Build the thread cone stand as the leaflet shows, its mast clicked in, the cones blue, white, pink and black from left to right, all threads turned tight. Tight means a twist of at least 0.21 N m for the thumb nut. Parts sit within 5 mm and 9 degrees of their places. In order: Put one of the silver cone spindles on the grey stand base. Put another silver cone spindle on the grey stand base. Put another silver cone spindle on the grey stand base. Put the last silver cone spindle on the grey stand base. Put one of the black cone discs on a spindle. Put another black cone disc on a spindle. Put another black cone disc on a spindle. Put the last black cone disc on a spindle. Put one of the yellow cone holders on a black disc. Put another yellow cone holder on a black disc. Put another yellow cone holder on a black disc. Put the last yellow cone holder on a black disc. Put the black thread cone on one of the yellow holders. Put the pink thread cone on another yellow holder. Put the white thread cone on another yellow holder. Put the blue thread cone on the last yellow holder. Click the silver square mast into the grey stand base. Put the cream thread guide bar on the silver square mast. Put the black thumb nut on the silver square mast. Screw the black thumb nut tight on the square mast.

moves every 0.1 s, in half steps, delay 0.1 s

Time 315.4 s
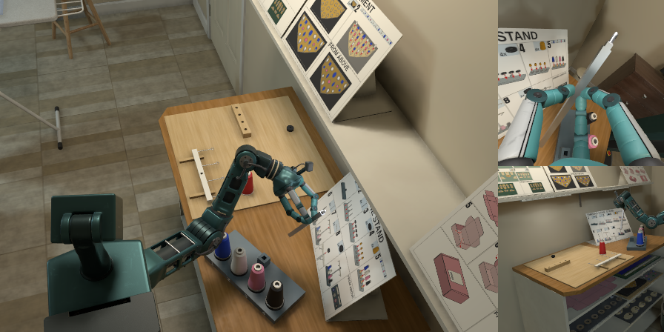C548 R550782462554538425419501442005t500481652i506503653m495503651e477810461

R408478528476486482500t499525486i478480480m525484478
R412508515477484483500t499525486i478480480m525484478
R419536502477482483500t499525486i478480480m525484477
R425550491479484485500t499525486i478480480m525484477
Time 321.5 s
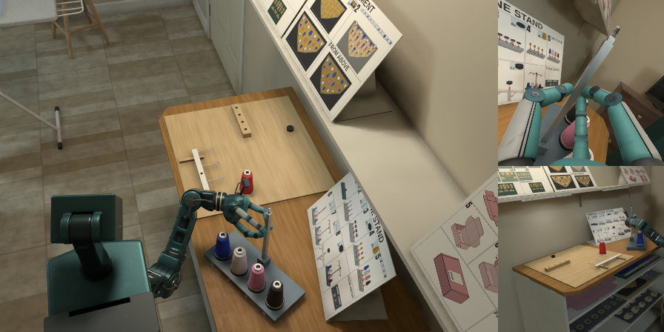C548 R524806464571499430430499429011t500477653i508504653m493504651e448846444

Rt500489500i516509500m485509501
Rt500495500m489507501
Rt500501500
Rt500504500
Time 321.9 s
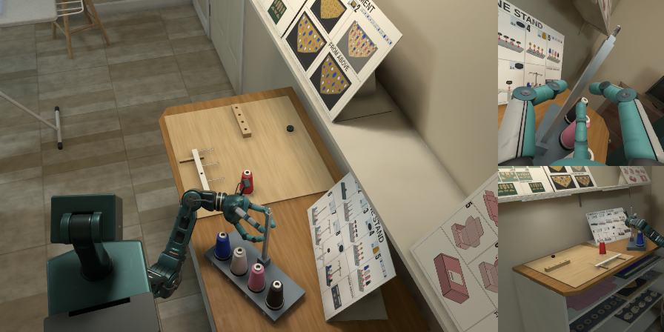C548 R524807464571499430430499429040t500466652i522513652m478513652e448846444

Rt500505500
hold
R497500503
R485500516
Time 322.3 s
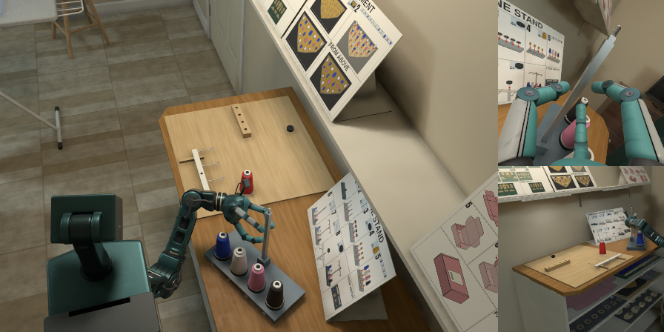C548 R524807464571499430430499429040t500471652i524514652m476514652e448846444

R471500533t500497500i503502500m497502500
R464504557500496506500
R467510580502490513500i502501500
R488516592502484521500
